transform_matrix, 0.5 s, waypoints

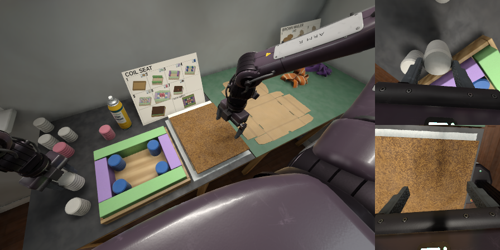R 384 -350 174, 0 0 -100, -99 -13 0, 110. L 458 306 134, 0 0 -100, 71 -71 0, 56. Base. Head -25 54. Camera 122 -31 692, 53 -25 -81, -43 -90 0
right matrix: 0.128 -0.992 -0.005 0.384 -0.992 -0.128 0.002 -0.350 -0.002 0.004 -1.000 0.174; gripper: 0.110
left matrix: 0.707 0.707 0.003 0.458 0.707 -0.707 -0.004 0.306 -0.001 0.005 -1.000 0.134; gripper: 0.056
base: 0.000 0.000 0.000
head: -0.442 0.936

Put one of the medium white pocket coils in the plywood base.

right matrix: 0.128 -0.992 -0.006 0.384 -0.992 -0.128 0.002 -0.350 -0.003 0.006 -1.000 0.174
left matrix: 0.708 0.706 -0.001 0.469 0.706 -0.708 -0.002 0.223 -0.002 0.001 -1.000 0.176; gripper: 0.050
